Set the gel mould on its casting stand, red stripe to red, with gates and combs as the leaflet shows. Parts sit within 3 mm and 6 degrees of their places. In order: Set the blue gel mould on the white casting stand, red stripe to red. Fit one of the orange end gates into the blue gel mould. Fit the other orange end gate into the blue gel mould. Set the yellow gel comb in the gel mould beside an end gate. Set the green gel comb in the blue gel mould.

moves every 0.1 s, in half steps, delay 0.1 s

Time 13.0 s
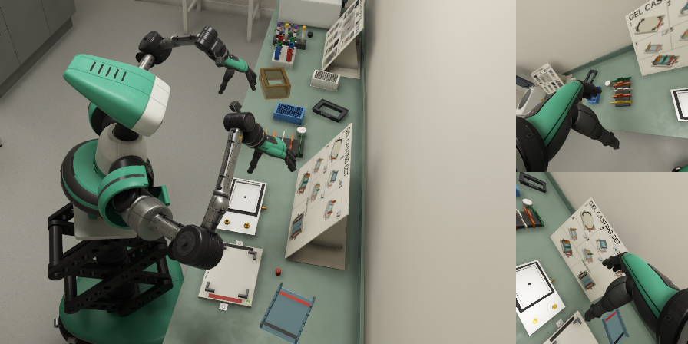C545 R524733492500600500596500529096t515488623i521606624m504606625r487607622l472604602e478729415 L497733590499600500405499469096t515512623i521394624m504394625r487393622l472396602e420724636

hold
R498492500 L498492500
R496478500500500498500e509500507 L496476500500500498500e514504498
R494460499e515494514 L494460497e523500494
R496448498e514484518 L494448497e523488490
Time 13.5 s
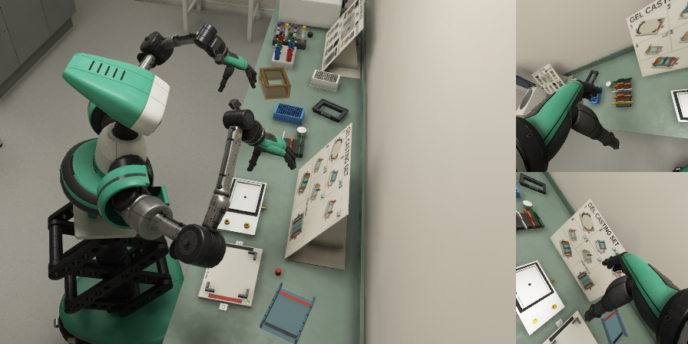C545 R524730492501600501596499529096t515488623i521606624m504606625r487607622l472604602e479729416 L497730590500600500405500469096t515512623i521394624m504394625r487393622l472396602e422724635

R496450498e508478515 L496452500e517480490
R498462500e503476508 L500462500e509478491
R500474502500500500500e502480504 L502472500e505482494
R502478500e502484504 L502478500e502486496
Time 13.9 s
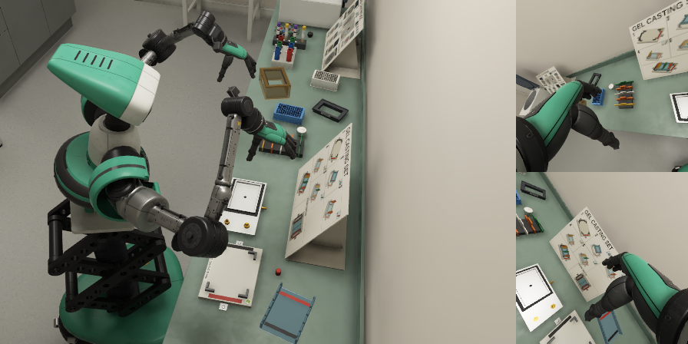C545 R523720492501600500596499529096t515488623i521606624m504606625r487607622l472604602e481724419 L496720590500600500405500469096t515512623i521394624m504394625r487393622l472396602e425721633

R502484500e500490504 L500484500e501492494
R500486500e500492504 L500486500e500492496
R500474500e501484506 L500474500e501484492
R500462500e499472510 L500462500e503476488
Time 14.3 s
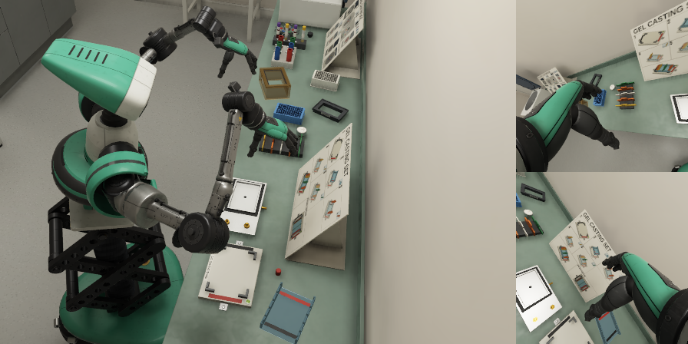C545 R523716492501600501596499529096t515488623i521606624m504606625r487607622l472604602e481722420 L497716590500600500405500469096t515512623i521394624m504394625r487393622l472396602e425718632

R500460500e501472512 L500460500e507476487
R502468500e502482514 L502470500e509486487
R506482501500500502500e501488512 L506482501e507492489
Re503500510 L506494503500500502500e507502491
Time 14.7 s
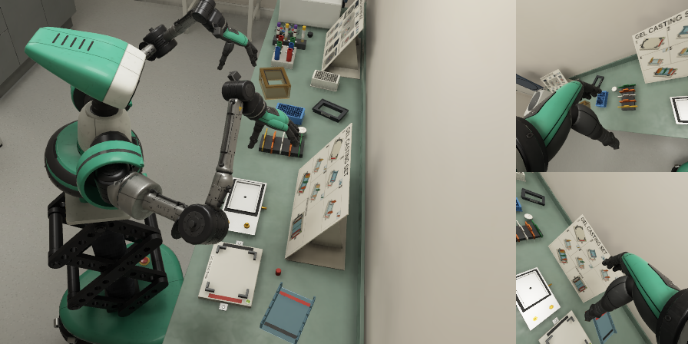C545 R524708492501600500596499529096t515488623i521606624m504606625r487607622l472604602e481716423 L497708590500600500405500469096t515512623i521394624m504394625r487393622l472396602e427714629

R502502500 Le507508495
hold
R500496500500500500500
hold
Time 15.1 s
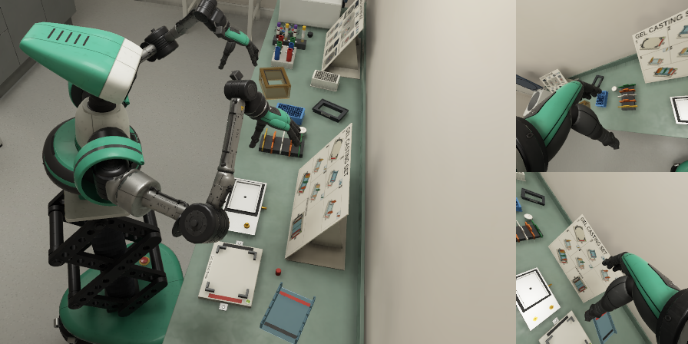C545 R524708492500600500596500529096t515488623i521606624m504606625r487607622l472604602e482717424 L497709590499600500405499469096t515512623i521394624m504394625r487393622l472396602e428714628

R498496500
Rt500497499i500504498m500501499
Rt500490495i500512494m500508496r500504498l500502499
Rt500482489i500519487m500516490r500512493l499507495
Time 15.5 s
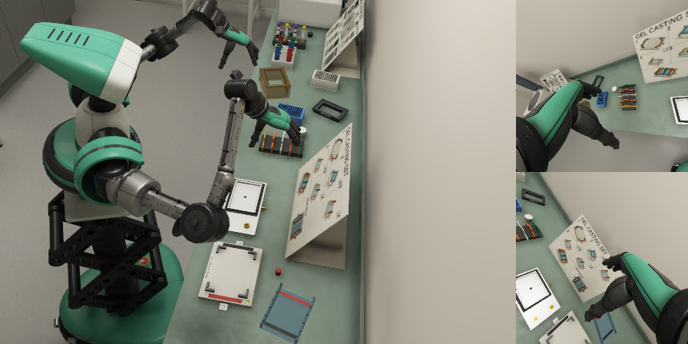C545 R524708492500600500596500529096t515486622i521607624m504607625r487607622l472604602e482716424 L497708590499600500405499469096t515512623i521394624m504394625r487393622l472396602e428714628

Rt501481486i500521485m500516488r500516490l499511491
Rt500486489i500514489m500515488r500515489l498517484
Rt497493493i500507493m500510492
Rt497497497r500508493
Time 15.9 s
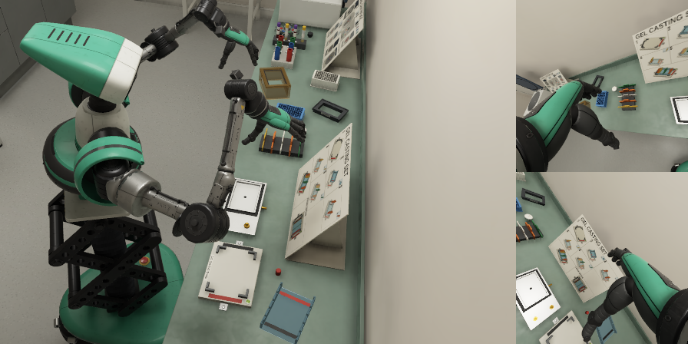C545 R524708492500600500596500529096t515465608i521629609m504627611r487624610l471617592e482716424 L497708590499600500405499469096t515512623i521394624m504394625r487393622l472396602e428714628

Rt500499499l499505494
R500500498t502502502i500497503m500498502r500497502l501497504
R499512488500504500500t502508507i500493506m500495505
R499528474500508500500t501509507i500495504m500495504r500495504e474502461
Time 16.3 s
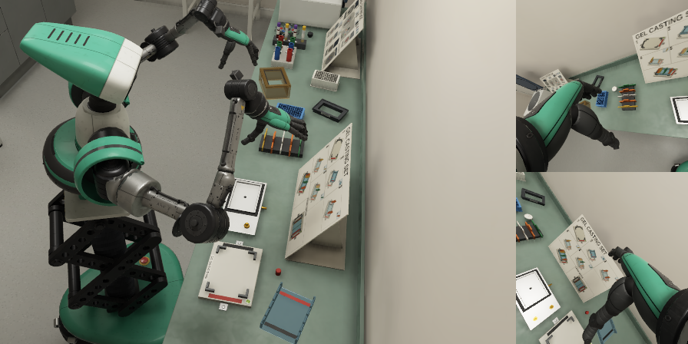C545 R524708492500600500596500529096t515465608i521628609m504629609r487627607l471619590e482717424 L497708590499600500405499469096t515512623i521394624m504394625r487393622l472396602e428714628

R501546454500514500500t500504503i500494504m500494504r500496504e460504445
R503560436500520500500t500501501i500496503m500494504r500496504
R501570430500522500500t500501501l500501499
R502574428500522500500t500502501
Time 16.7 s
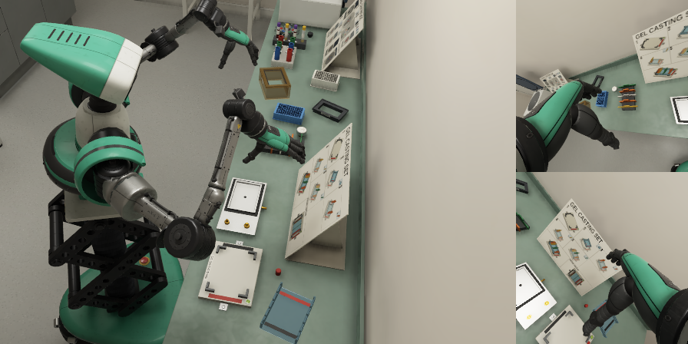C545 R525720481500600500598500517096t515471613i521621614m504622615r487622613l472616593e474719413 L497708590499600500405499469096t515512623i521394624m504394625r487393622l472396602e428714628

R502574426500522500500t500503501i500498501
R502574426500522500500t500500499i500499501
R502574426500522500500t500504502i500498501m500499501
R502574426500522500500t501499500i500501500m500500501
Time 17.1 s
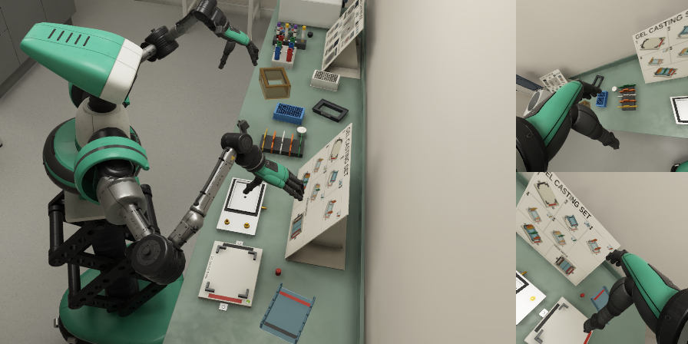C545 R525736465500600500600500501096t514474615i521619616m504620616r487621613l472616593e458720400 L497708590499600500405499469096t515512623i521394624m504394625r487393622l472396602e428714628

R504574428500522500500t501499500i500501500
R504574428500524500500
R504576426500524502500
R502576426500522500500
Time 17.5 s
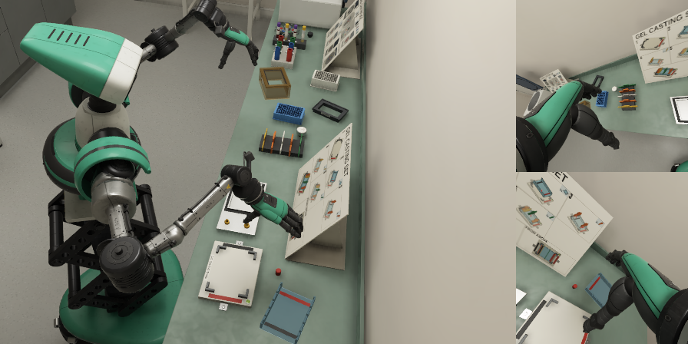C545 R526753449500600501599500483096t515474615i521620616m504620617r487621613l472616593e442716393 L497708590499600500405499469096t515512623i521394624m504394625r487393622l472396602e428714628

R502574426498522500500
R504574426498522500500
R508574428500522500500
R509574431500520500500
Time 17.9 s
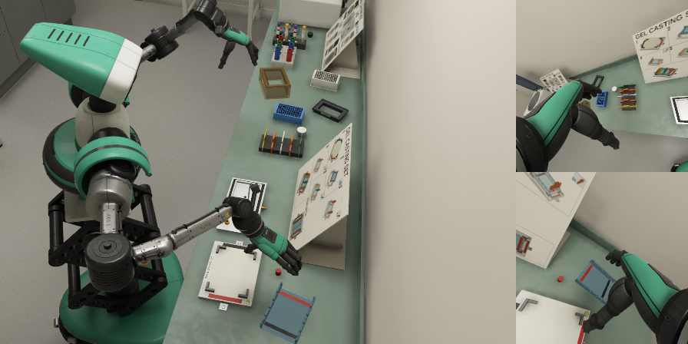C545 R527769432500600500595500468096t515474615i521620616m504620617r487621613l472616593e434711391 L497708590499600500405499469096t515512623i521394624m504394625r487393622l472396602e428714628

R521574440500516500500
R534572449500512500500
R544568462
R549562471498502498500
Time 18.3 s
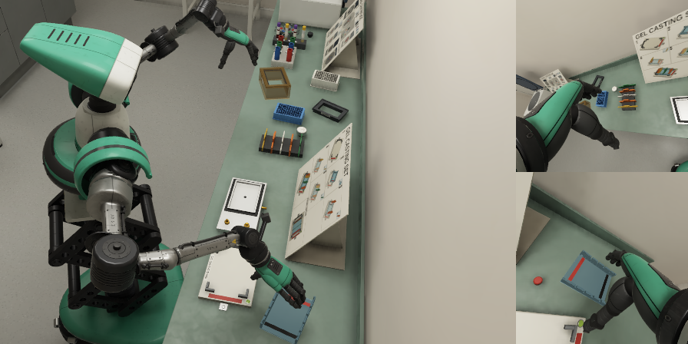C545 R532785420499600501591501458096t515474615i521620616m504620617r487621613l472616593e436713392 L497708590499600500405499469096t515512623i521394624m504394625r487393622l472396602e428714628

R542548480
R532532487
R517514494
R504504498
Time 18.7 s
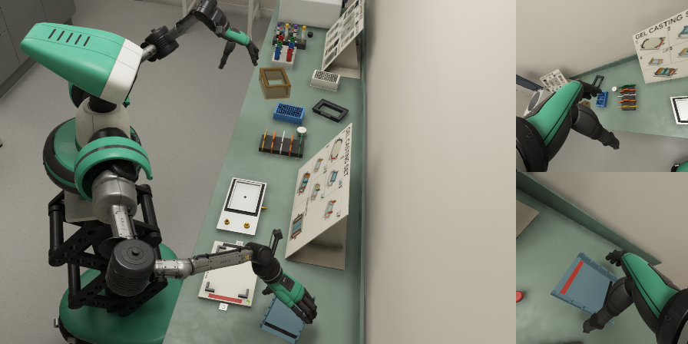C545 R540795416500600500590500457096t515474615i521620616m504620617r487621613l472616593e443719393 L497708590499600500405499469096t515512623i521394624m504394625r487393622l472396602e428714628

hold
R500498502
hold
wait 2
R500496502
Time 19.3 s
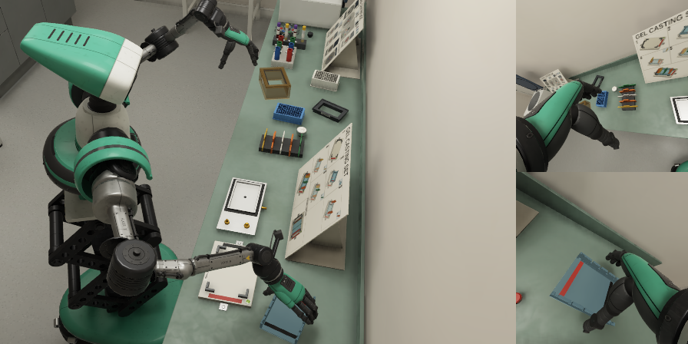C545 R541795416500600500590500457096t515474615i521620616m504620617r487621613l472616593e444719394 L497708590499600500405499469096t515512623i521394624m504394625r487393622l472396602e428714628

hold
R500498500
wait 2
R498510496
R497520492500502500500
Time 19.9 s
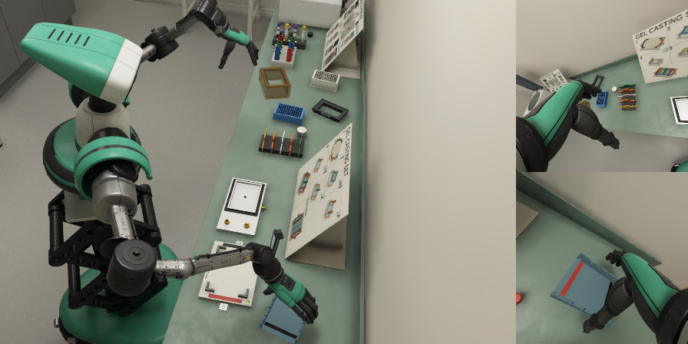C545 R541795416500600500590500457096t515474615i521620616m504620617r487621613l472616593e444719394 L497708590499600500405499469096t515512623i521394624m504394625r487393622l472396602e428714628

R497528494
R498530498
R500526500
R500518502
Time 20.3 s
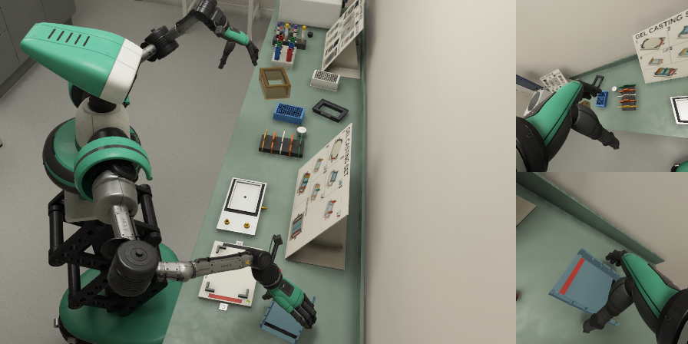C545 R540800415500600500590500457096t515474615i521620616m504620617r487621613l472616593e445720394 L497708590499600500405499469096t515512623i521394624m504394625r487393622l472396602e428714628

R500510500
hold
hold
Rt500502502i500496503m500496502r500496502l500497503
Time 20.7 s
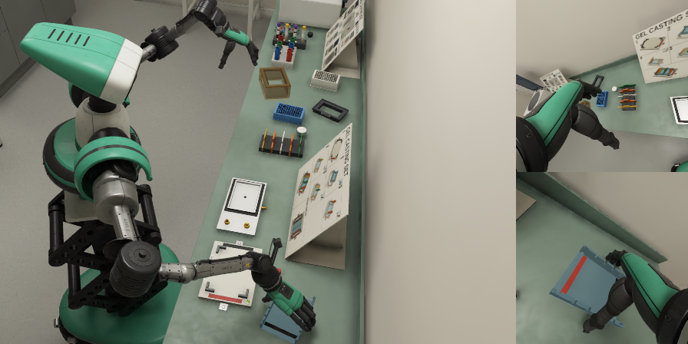C545 R540803415500600500590500457096t515474615i521620616m504620617r487621613l472616593e446721394 L497708590499600500405499469096t515512623i521394624m504394625r487393622l472396602e428714628

Rt500508505i500490506m500491506r500491506l500492507
Rt500512507i500486508m500487507r500487508l500489508
Ri500487507m500488506r500488506l500490507
Rt500505503i500500499m500495503r500494503
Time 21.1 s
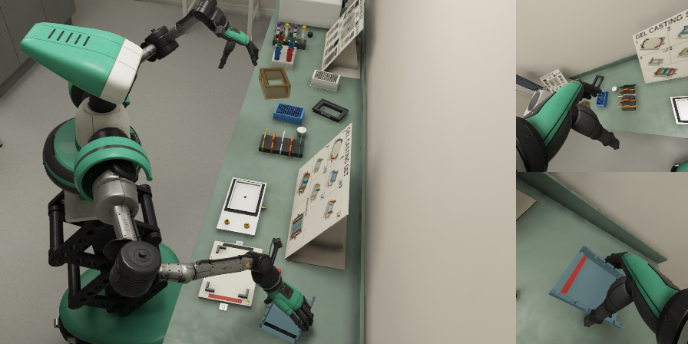C545 R541803415500600500590500457096t514481620i521611622m504609624r488610620l472606601e446721394 L497708590499600500405499469096t515512623i521394624m504394625r487393622l472396602e428714628

Rt501507503i500495502m500501500r500499500
Rt500515505i500493503m500501499
Rt500521506i500490504m500498500
Rt500517505i499492503m500498500
hold
Ri499491503m500498500
Rt500516504i499490503m500497500
Rt500517505i499489504
R498500500
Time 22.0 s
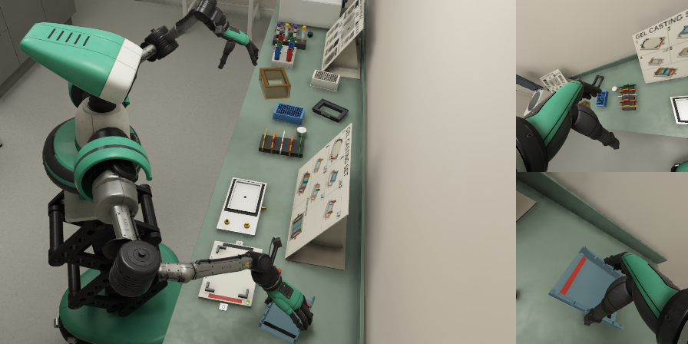C545 R541802415501600500590499457096t515482621i521611622m504608624r487608621l472603603e446721394 L497708590499600500405499469096t515512623i521394624m504394625r487393622l472396602e428714628

R498484500t500519505
R500462500
R502434500
R500414500500498500500
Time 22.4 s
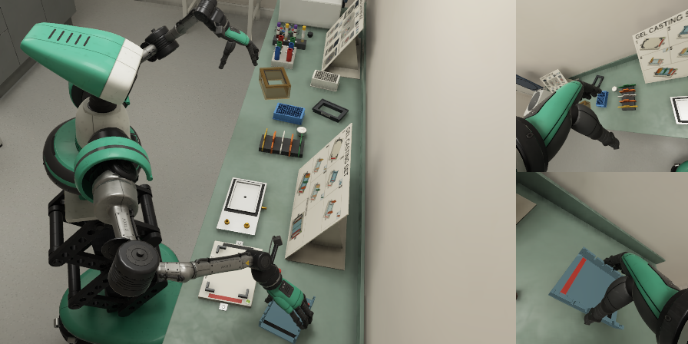C545 R540799415500600500590499457096t515483621i521610622m504608624r487608621l472603603e445720394 L498708590499600500405499469096t515512623i521394624m504394625r487393622l472396602e428714628

R494408499500492500500
R490414499500482502500
R486446499500474502500m501496501r500498501e467482492
R482480498500466500500
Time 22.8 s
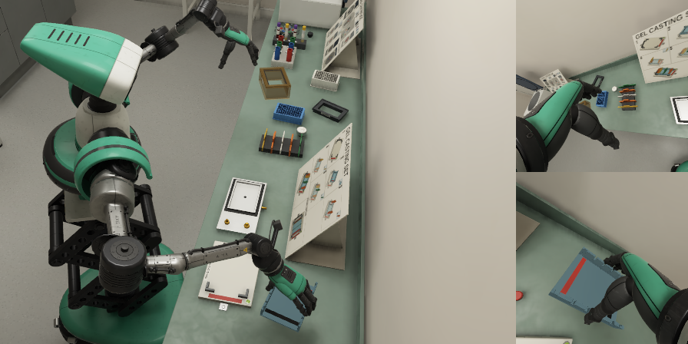C545 R539781415500600500593500463096t515484621i521610622m504608624r487608621l472603603e439714392 L497708590499600500405499469096t515512623i521394624m504394625r487393622l472396602e428714628

R480498500502462500500
R478500498502462500500
R478500498500464500500
R478498498500464500500t500517504r500497501
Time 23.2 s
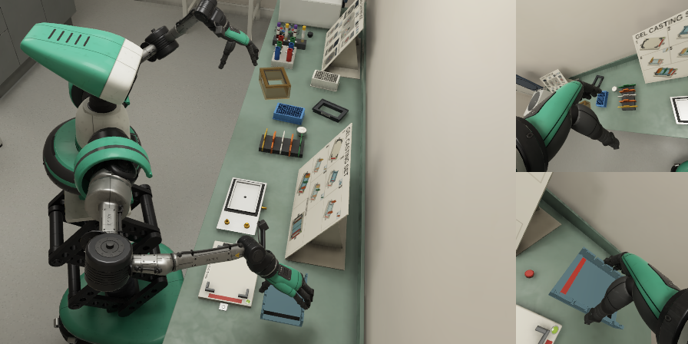C545 R535778414500600500599500489096t515484621i521610622m504608624r487608621l472603603e432710391 L497708590499600500405499469096t515512623i521394624m504394625r487393622l472396602e428714628

R478498498500464500500
R480498496500464500500
R480498496500462500500
R480498498500462500500
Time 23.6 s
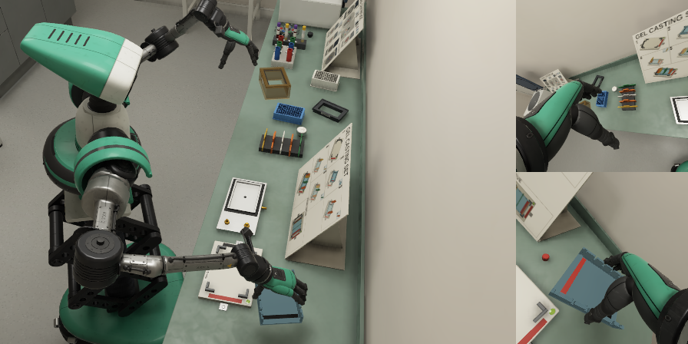C545 R531778414500600500599500515096t515484621i521610623m504608624r487608621l472603603e428708391 L497708590499600500405499469096t515512623i521394624m504394625r487393622l472396602e428714628

R478498498500462500500
R478498498500462500500
R480498498500464500500
R480498498500464500500t499516504m500495501r501497501
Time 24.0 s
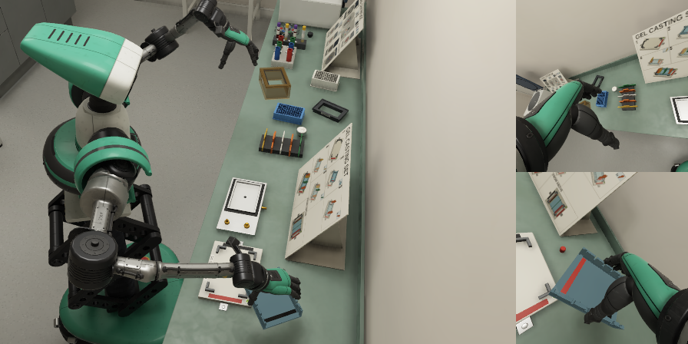C545 R526778413500600500591500543096t515484621i521610622m504608624r487608621l472603603e425709391 L497708590499600500405499469096t515512623i521394624m504394625r487393622l472396602e428714628

R478498498500462500500
R480498498500462500500
R480498498500462500500
R480498498500462500500
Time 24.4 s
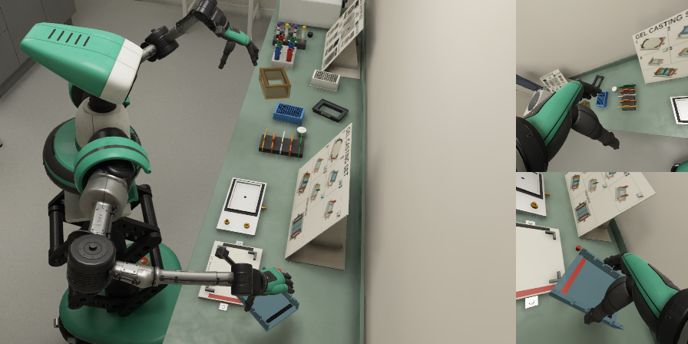C545 R522778413500600500575500566096t515484621i521610623m504608624r488608621l472603603e425711390 L497708590499600500405499469096t515512623i521394624m504394625r487393622l472396602e428714628

R480500498500464500500
R482498498500468500500
R484498498500476502500
R490500499500484502500
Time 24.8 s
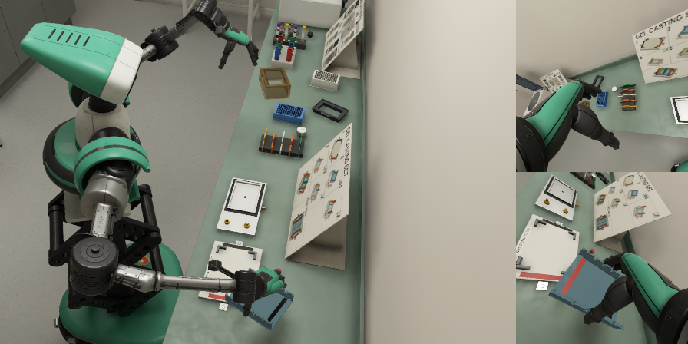C545 R518778412501600500555500583096t515484621i521610623m504608624r488608621l472603603e426713390 L497708590499600500405499469096t515512623i521394624m504394625r487393622l472396602e428714628

R496500500500492500500
R498498500
Rt498516504r500496501
hold
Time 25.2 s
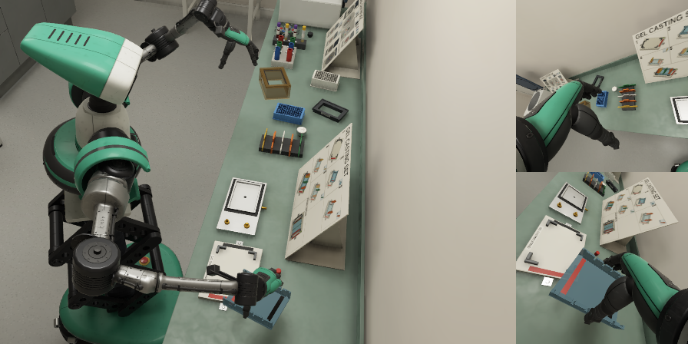C545 R516778412500600500549500587096t515484621i521610623m504608624r488608621l472603603e427714390 L497708590499600500405499469096t515512623i521394624m504394625r487393622l472396602e428714628

hold
hold
hold
R498500500
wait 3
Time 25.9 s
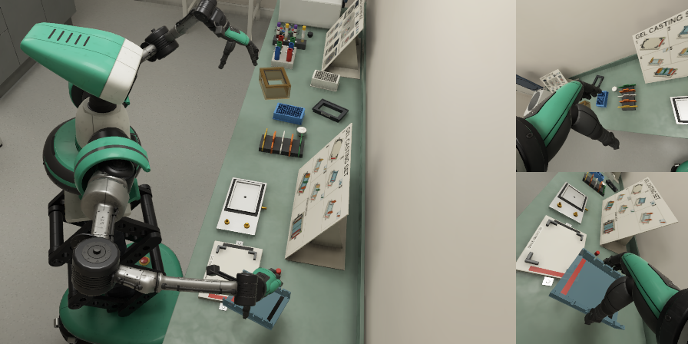C545 R516779412500600500549500587096t514483621i521609623m504608625r487607621l472603603e426713390 L497708590499600500405499469096t515512623i521394624m504394625r487393622l472396602e428714628

B498500504
Rt500516505i500492503 B493501516
L498498500 B486502532
B479503547
B473503558
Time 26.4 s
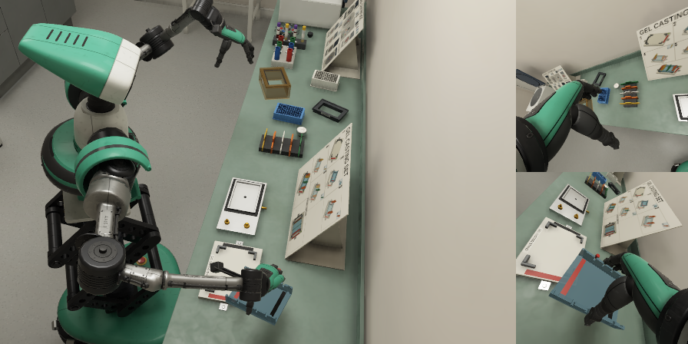C545 R519779418500600500545500589096t514482621i521609623m504607625r487607621l472603603e429713391 L492709594499600500406499465096t515512623i521394624m504394625r487393622l472396602e420714629

B470504566
B469504569
B471503566
Rt500517505i499493502r500498501 B474502559
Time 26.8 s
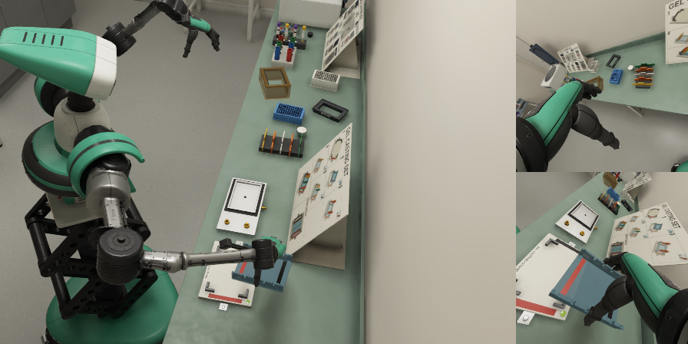C545 R521778441500600500527500596096t514482621i521609623m504607625r487607621l472603603e439713398 L461708609499600500415499448096t515512623i521394624m504394625r487393622l472396602e385714630

B479502548
B485502534
B493501517
hold
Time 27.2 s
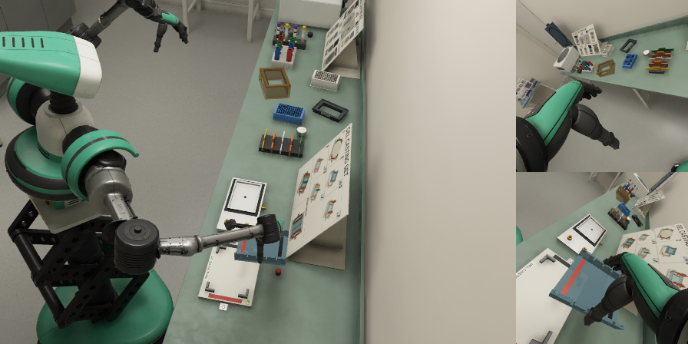C545 R521778458500600500512500599096t514482621i521609623m504607625r487607622l472603603e446713404 L436708616499600500423499436096t515512623i521394624m504394625r487393622l472396602e358714625

hold
hold
hold
hold
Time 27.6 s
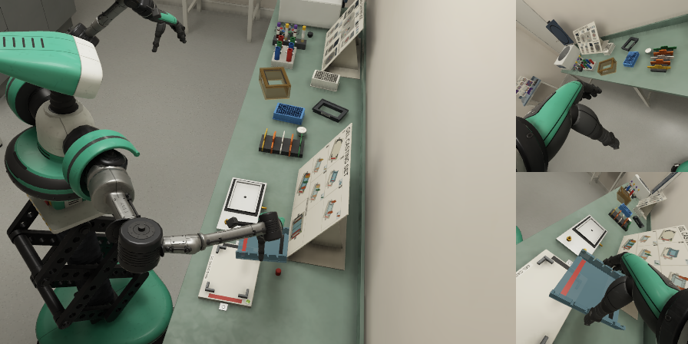C545 R522779460500600500512500599096t514482621i521608623m504607625r487607622l472603603e447713405 L436709617499600500424499435096t515512623i521394624m504394625r487393622l472396602e357714625

hold
hold
Ri499495502r501497501
hold
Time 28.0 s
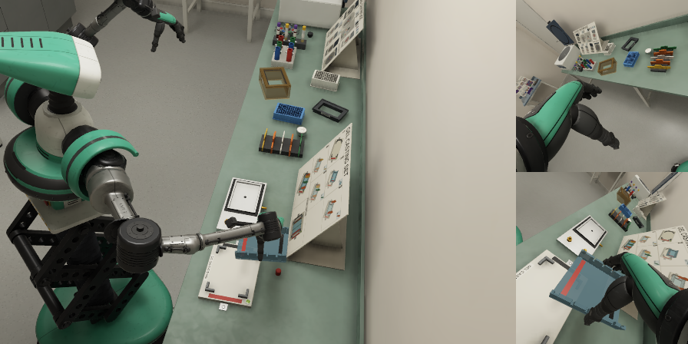C545 R521778459500600500512500599096t515483621i521608623m504607625r487607622l472603603e447713405 L435708616499600500424499435096t515512623i521394624m504394625r487393622l472396602e357714625

hold
R496498498500494500500
R492498497500488500500
R490498495500480500500
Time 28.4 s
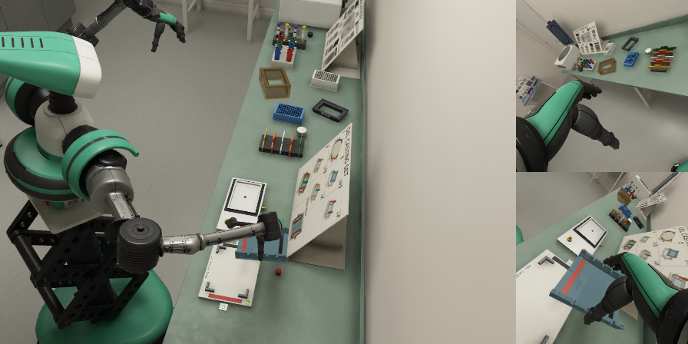C545 R521779459500600500510500600096t515483621i521609623m504608625r487608622l472603603e447714405 L436708617499600500424499435096t515512623i521394624m504394625r487393622l472396602e357714625

R487498493500470500500
R483498490500464500500
R481498490500462500500t498515504m501494501
R481498490500464500500
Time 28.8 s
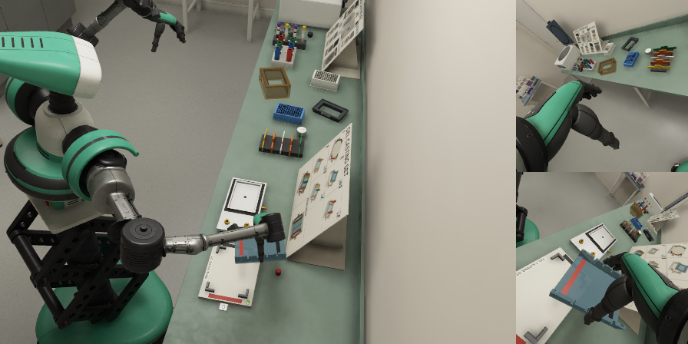C545 R518778458500600500489500599096t515483621i521609623m504608625r487608622l472603603e449714405 L436708617499600500424499435096t515512623i521394624m504394625r487393622l472396602e357714625

R481498490500464500500
R481500490500462502500
R481500490500462502500
R481498490500462500500
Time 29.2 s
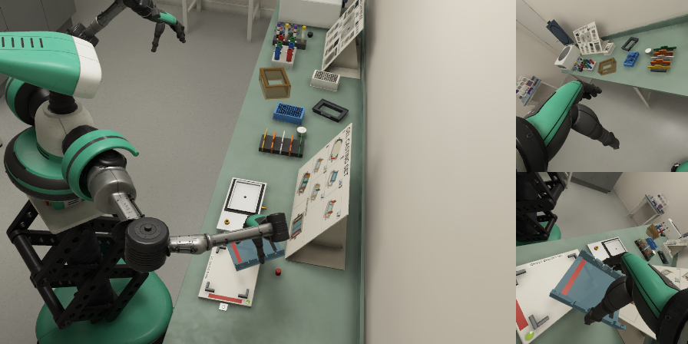C545 R514778456500600501462499593096t514483621i521609623m504608625r487608622l472603603e451715407 L436708617499600500424499435096t515512623i521394624m504394625r487393622l472396602e357714625

R481498490498462500500
R481498490498464500500
R483498490500464500500
R483498490500462500500
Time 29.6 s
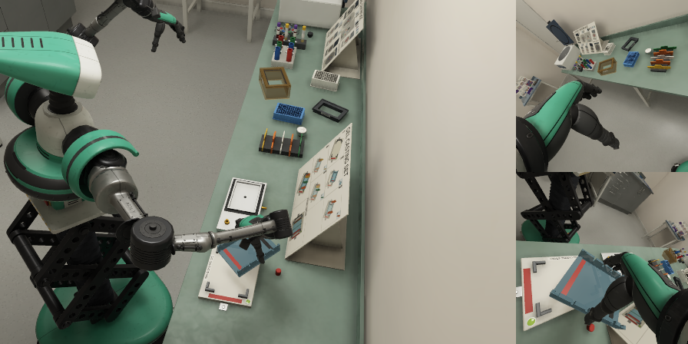C545 R510778453500600500438500578096t514483621i521609623m504608625r487608622l472603603e453716408 L436708617499600500424499435096t515512623i521394624m504394625r487393622l472396602e357714625

R481500490500462502500
R481500490500464502500
R481498490500464500500
R481498490500462500500
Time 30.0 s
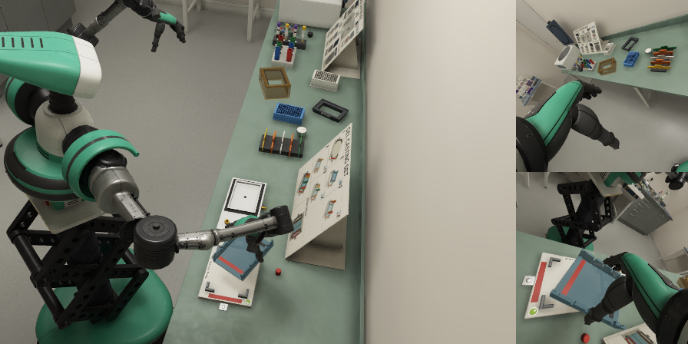C545 R506779451500600500418500558096t514483621i521609623m504608625r487608622l472603603e455716409 L436708617499600500424499435096t515512623i521394624m504394625r487393622l472396602e357714625

R481498490500462500500
R483500490498464500500
R483504490498464500500
R482526496500472500500
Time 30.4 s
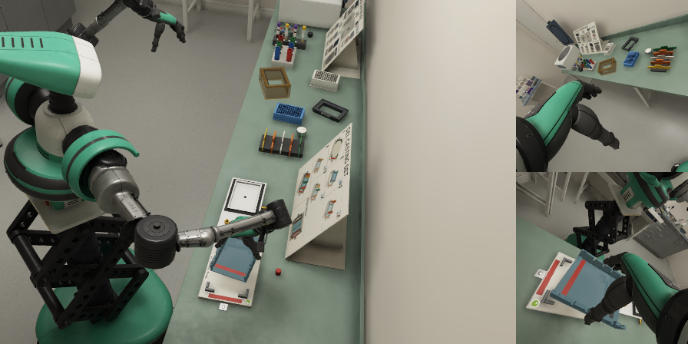C545 R502779449500600500405500533096t514483621i521609623m504608625r487608622l472603603e455716409 L436708617499600500424499435096t515512623i521394624m504394625r487393622l472396602e357714625

R484552500500484500500
R490560503500492502500t500515504r500496501
R494550503
R498528502
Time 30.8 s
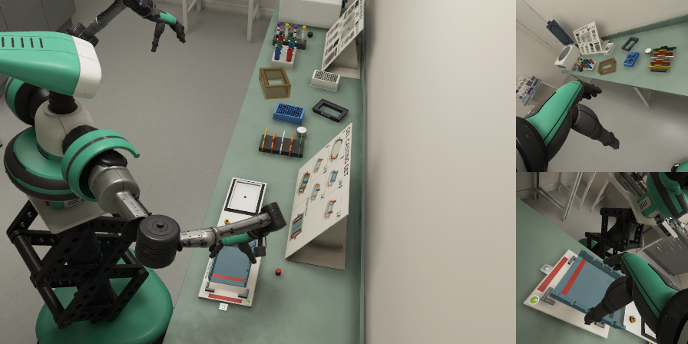C545 R499788449500600500402500518096t514483621i521609623m504608625r487608622l472603603e456717410 L436708617499600500424499435096t515512623i521394624m504394625r487393622l472396602e357714625

R498508500
hold
hold
hold
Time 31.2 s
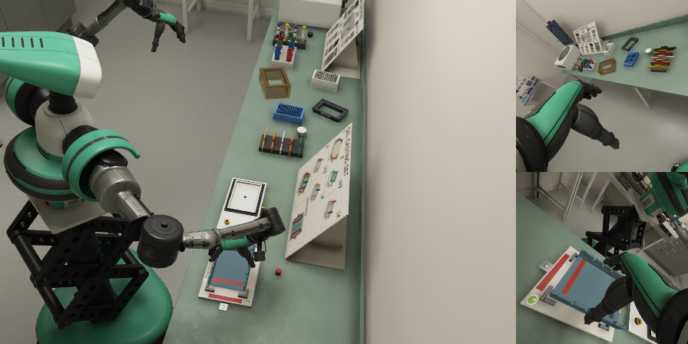C545 R499792449499600500402499518096t515484621i521609623m504608625r487608622l472603603e457718411 L436708617499600500424499435096t515512623i521394624m504394625r487393622l472396602e357714625

R502502500498500502500
R502506500491498505500
R502508502489498509500
R502508502489498509500
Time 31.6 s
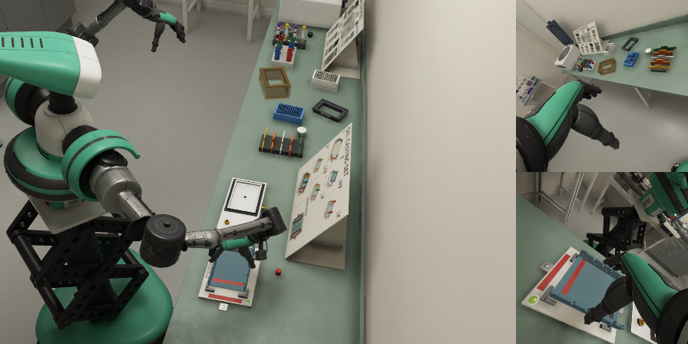C545 R499793449497600496402498517096t515484621i521609623m504608625r487608622l472603603e458718412 L436708616499600500424499435096t515512623i521394624m504394625r487393622l472396602e357714625

R500508500491498505500
R500508500
R500508500
R500506500
